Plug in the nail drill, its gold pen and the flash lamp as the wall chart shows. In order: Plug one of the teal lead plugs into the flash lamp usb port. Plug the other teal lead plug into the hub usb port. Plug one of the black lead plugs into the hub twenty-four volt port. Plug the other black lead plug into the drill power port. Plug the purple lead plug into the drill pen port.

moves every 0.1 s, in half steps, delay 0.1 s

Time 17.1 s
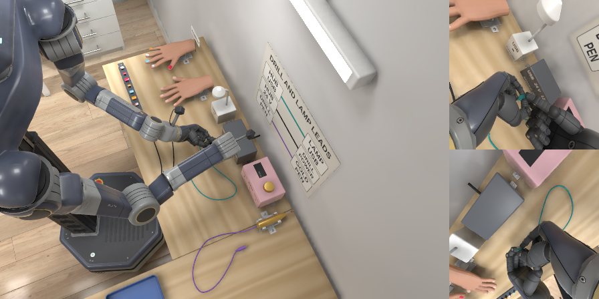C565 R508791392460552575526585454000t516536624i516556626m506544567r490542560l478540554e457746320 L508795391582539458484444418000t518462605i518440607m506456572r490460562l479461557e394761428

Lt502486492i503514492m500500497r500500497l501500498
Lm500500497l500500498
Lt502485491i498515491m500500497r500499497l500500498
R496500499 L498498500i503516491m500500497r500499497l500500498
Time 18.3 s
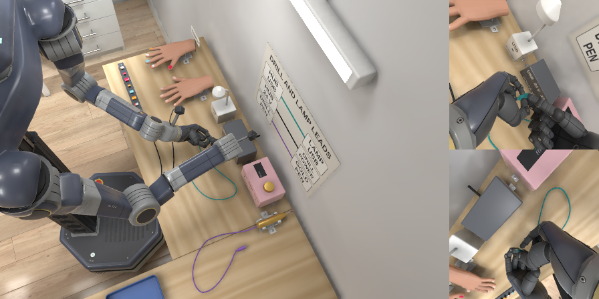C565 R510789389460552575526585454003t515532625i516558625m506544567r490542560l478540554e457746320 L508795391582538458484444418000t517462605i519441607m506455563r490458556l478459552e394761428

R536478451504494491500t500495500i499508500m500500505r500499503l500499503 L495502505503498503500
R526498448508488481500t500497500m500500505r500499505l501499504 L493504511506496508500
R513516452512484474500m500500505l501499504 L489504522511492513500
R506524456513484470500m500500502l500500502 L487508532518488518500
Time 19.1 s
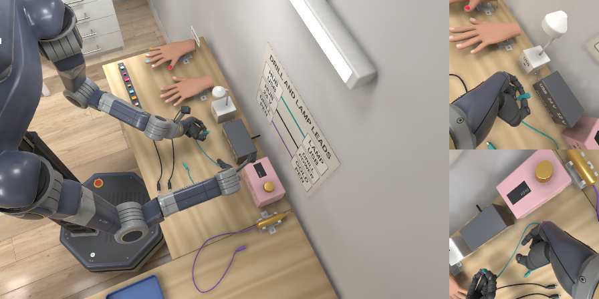C565 R519794369463554575559576474012t515528625i515566625m506544574r490541566l479539560e450752308 L503799403575562477506460409000t518462605i519441607m506455563r490457556l478458551e396762422

R503532458513484470500 L485514542523484526500
R503530460513484470500 L485512540523486526500
R503530460513482470500 L485512540523486526500
R503532460510482472500i500499500 L485514542523484526500
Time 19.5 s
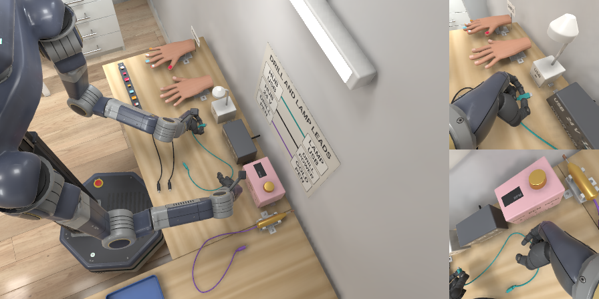C565 R520801360465555576577563491012t515528625i515566625m506544574r490541566l479539560e442756304 L500803412562578497522479405000t518462605i519441607m506455563r490457556l478458551e400763415

R505528460510484472500 L487514540521486523500
R504526464510486474500 L491514539521486523500
R502520474509490479500 L502514535518488518500
R500512484505492487500 L518514531511492513500e535492455
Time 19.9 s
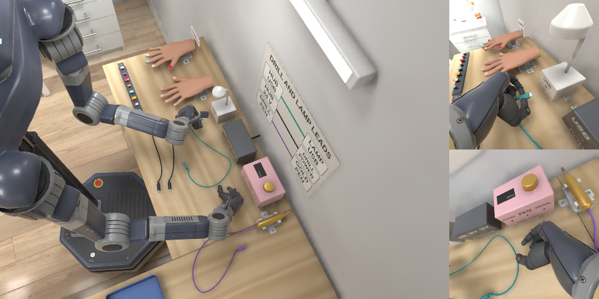C565 R522807352467555576588546505011t515528625i515566625m506544574r490541566l479539560e438757302 L497806422546587517535500406000t518462605i519441607m506455563r490457556l478458551e406763407

R498506491 L525512524505496507500
R498500498500500498500 L525508516
L514504509
hold
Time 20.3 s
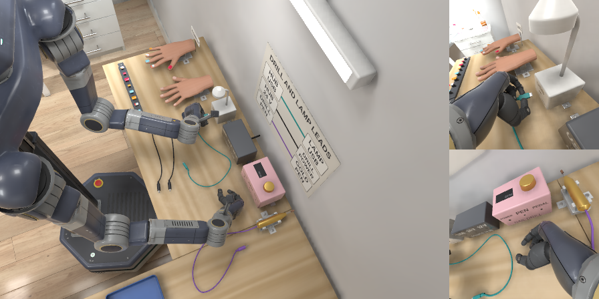C565 R522809350467555577590542508011t515528625i515566625m506544574r490541566l479539560e438758302 L502809427541589521537505407000t518462605i519441607m506455563r490457556l478458551e413761399

hold
hold
hold
L500500500502500500500
R499500504
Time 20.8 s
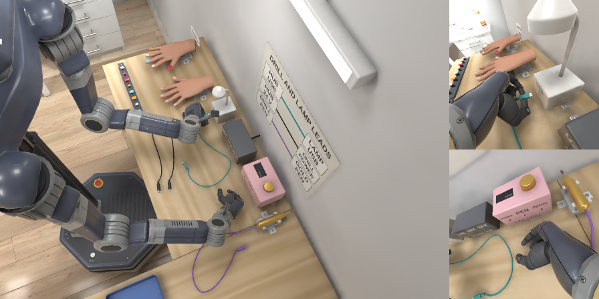C565 R522808350467555577590542508011t515528625i515566625m506544574r490541566l479539560e438758302 L502809427541589521537505407000t518462605i519441607m506455563r490457556l478458551e414761399

hold
R498498502 L498498502
hold
hold
L498498500496498501500
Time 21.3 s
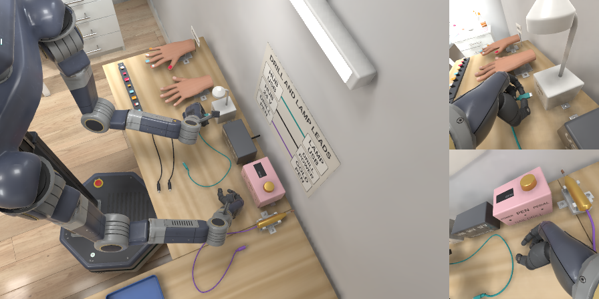C565 R522809350467555577590542508011t515528625i515566625m506544574r490541566l479539560e438758302 L503809427541589522537506407000t518462605i519441607m506455563r490457556l478458551e414761399

L500498500491496504500
L500498500486494507500
L500498500483492511500
L500498500481490512500
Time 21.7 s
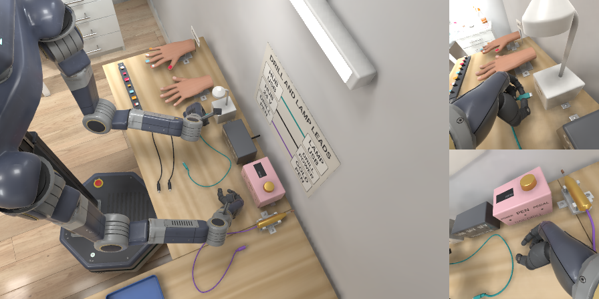C565 R522809350467555577590542508011t515528625i515566625m506544574r490541566l479539560e438758302 L503809427538591517540501408000t518462605i519441607m506455563r490457556l478458551e416760397

L500500500481490512500
L500500500481490512500
L500498500483492511500
L500498502488494508500
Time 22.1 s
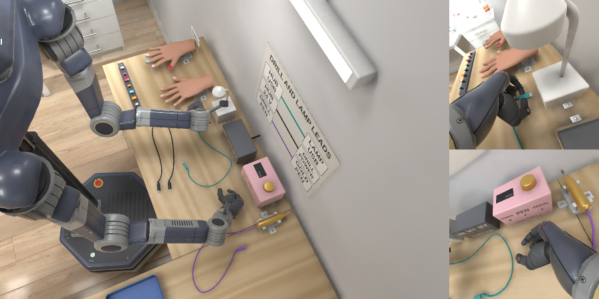C565 R522809350467555577590542508011t515528625i515566625m506544574r490541566l479539560e438758302 L503809426527596504548490413000t518462605i519441607m506455563r490457556l478458551e424757393

L498500502490496506500
L498498500
hold
hold
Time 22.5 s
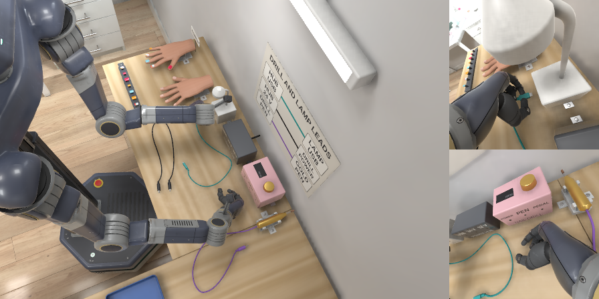C565 R522809350467555577590542508011t515528625i515566625m506544574r490541566l479539560e438758302 L503809426524597500550487414000t518462605i519441607m506455563r490457556l478458551e426756393

hold
hold
L498500502
L497500503
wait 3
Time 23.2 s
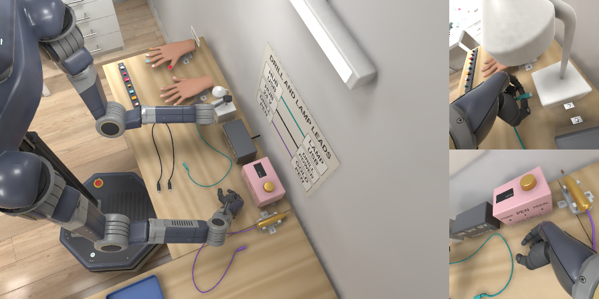C565 R522809350467555577590542508011t515528625i515566625m506544574r490541566l479539560e438758302 L503809426524597500550487414000t518462605i519441607m506455563r490457556l478458551e426756393

L494500499501500496500
L492500498500500492500
L489500495501502486500
L487500495504502482500
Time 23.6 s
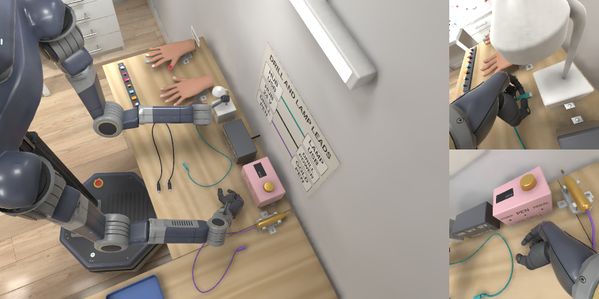C565 R522809350467555577590542508011t515528625i515566625m506544574r490541566l479539560e438758302 L502809426528596500549485414000t518462605i519441607m506455563r490457556l478458551e424757393

L487500495504502480500
L489500495502504480500
L491500496501504486500
L492500498502502492500
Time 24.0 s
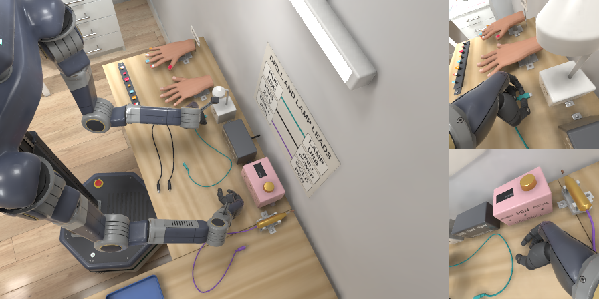C565 R522809350467555577590542508011t515528625i515566625m506544574r490541566l479539560e438758302 L500810425541591502545482413000t518462605i519441607m506455563r490457556l478458551e414761398

L494500499501500496500
hold
hold
L507498506
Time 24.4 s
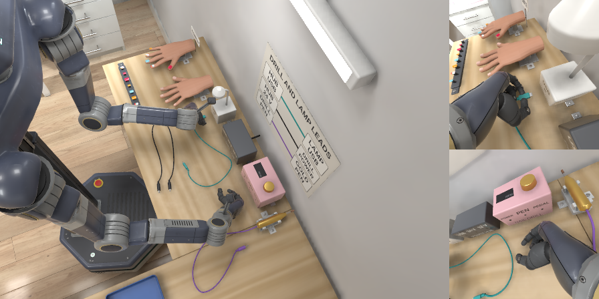C565 R522809350467555577590542508011t515528625i515566625m506544574r490541566l479539560e438758302 L500810425544590502544481412000t518462605i519441607m506455563r490457556l478458551e411761401

L516498510502500502500
L518500510501500504500
L519500508501500504500
L513498505
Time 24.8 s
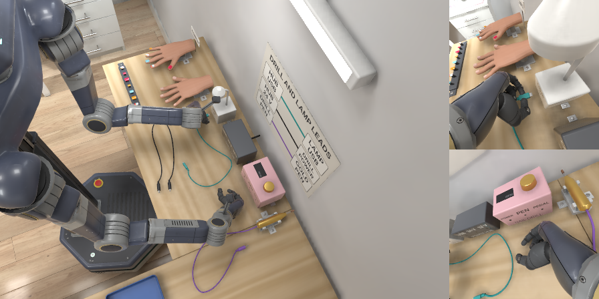C565 R522809350467555577590542508011t515528625i515566625m506544574r490541566l479539560e438758302 L503810427542591503545482412000t518462605i519441607m506455563r490457556l478458551e415760398

L507498504
L505498505
L505498505
L503500503
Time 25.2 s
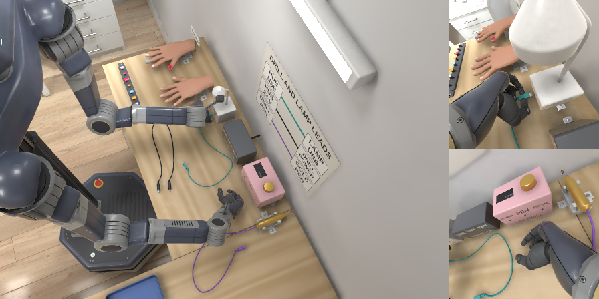C565 R522809350467555577590542508011t515528625i515566625m506544574r490541566l479539560e438758302 L505810428541591503545483412000t518462605i519441607m506455563r490457556l478458551e418759396

L504500501
L504498501
L503498503
L503498503
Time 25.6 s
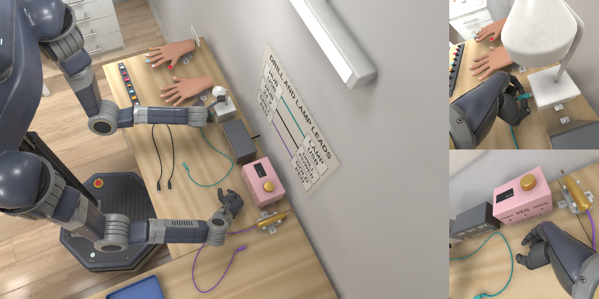C565 R522809350467555577590542508011t515528625i515566625m506544574r490541566l479539560e438758302 L507810428541591503545483412000t518462605i519440607m506455563r490457556l478458551e419759396

L503498503
L505496503
L507496504
L507496504
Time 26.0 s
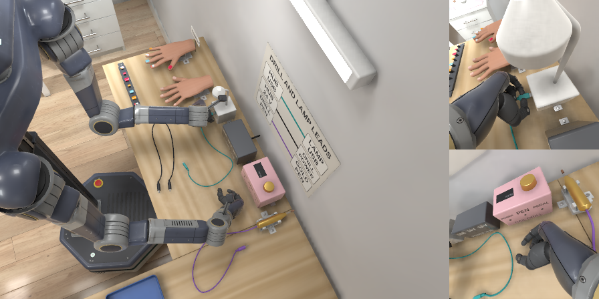C565 R522808350467555577590542508011t515528625i515566625m506544574r490541566l479539560e438758302 L507810428541591503545483412000t517462605i519440607m506455563r490457556l478458551e420759396

L510496502
hold
hold
hold
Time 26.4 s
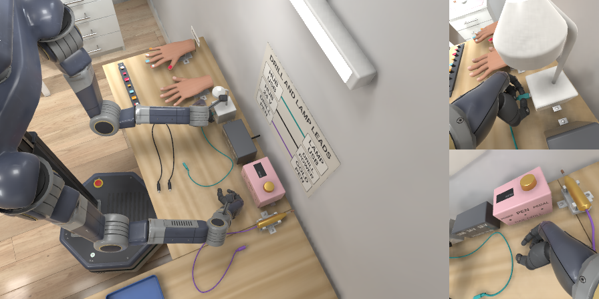C565 R522808350467555577590542508011t515528625i515566625m506544574r490541566l479539560e438758302 L508810428541591503545483412000t516462605i519440607m506455563r490457556l478458551e421758395

hold
L508496502
L510496502
L512494503
L514494503
L516494503
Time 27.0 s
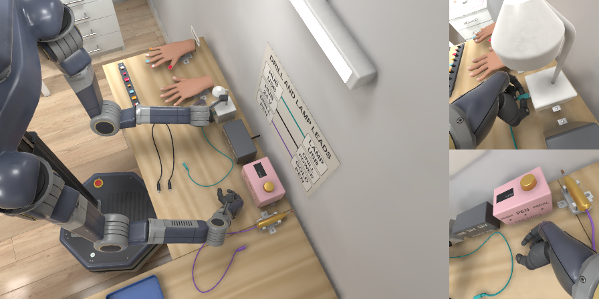C565 R522808350467555577590542508011t515528625i515566625m506544574r490541566l479539560e438758302 L508810429540591503545483412000t516461605i519440607m506455563r490457555l478458551e422758395

L516494503
L516494503
L516494503
L518494504500502498500
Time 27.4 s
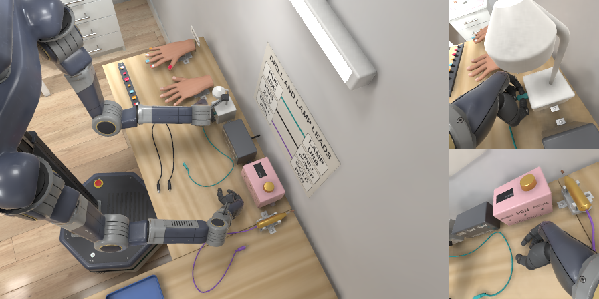C565 R522808350467555577590542508011t515528625i515566625m506544574r490541566l479539560e438758302 L509810429540592503545483413000t515461605i519440608m506455563r490457555l478458551e423758395

hold
hold
L510494502
L505496503
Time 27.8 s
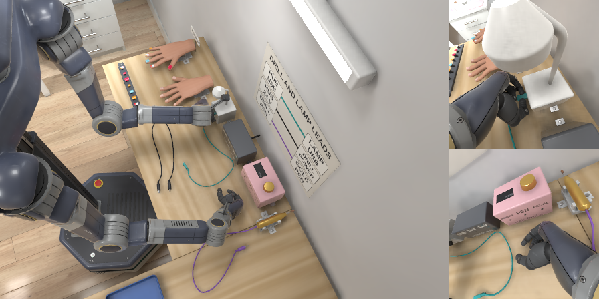C565 R522808350467555577590542508011t515528625i515566625m506544574r490541566l479539560e438757302 L509810429540592504545484412000t515461605i519440608m506455563r490457555l478458551e424758394

L502498502
L500498502
hold
hold
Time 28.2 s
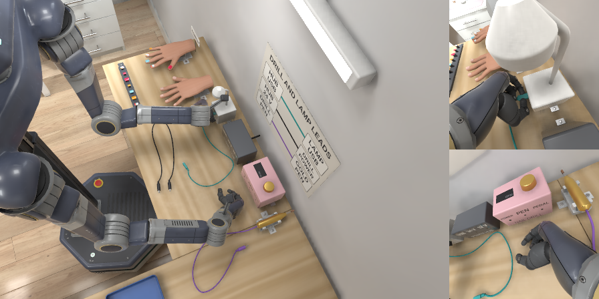C565 R522808350467555577590542508011t515528625i515566625m506544574r490541566l479539560e438758302 L509810429541591503545483412000t516461605i519440608m506455563r490457555l478458551e422758395

hold
L503498503
L507498504
L509498504
L509498504
hold
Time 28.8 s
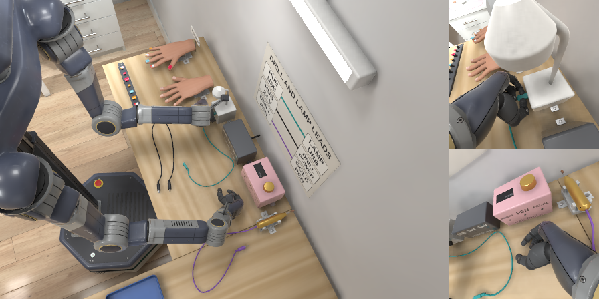C565 R522808350467555577590542508011t515528625i515566625m506544574r490541566l479539560e438758302 L509810429540591503545483412000t516461605i519440608m506455563r490457555l478458551e423758395

L503498503
L500498502
L496498501
L494498501
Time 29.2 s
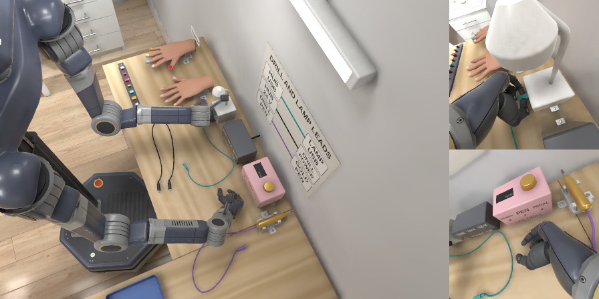C565 R522809350467555577590542508011t515528625i515566625m506544574r490541566l479539560e438758302 L509810429541591503545483412000t516461605i519440608m506455563r490456555l478458551e422758395

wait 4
L496498501
hold
hold
L494498501
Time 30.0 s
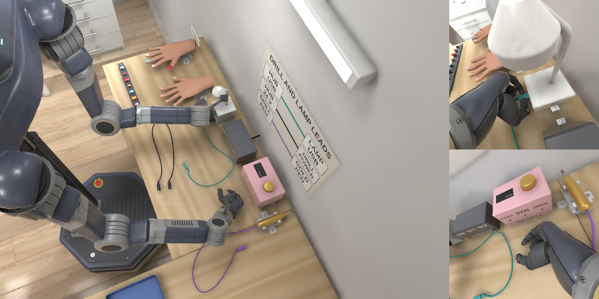C565 R522809350467555577590542508011t515528625i515566625m506544574r490541566l479539560e438758302 L509810429541591503545483412000t517462605i519440608m506455563r490456556l478458551e421758395

L492498500
L492498500
hold
hold
R491496504497496497500t500501500i500499500 Lt502486492i502515491m500500501r500501501l500500501
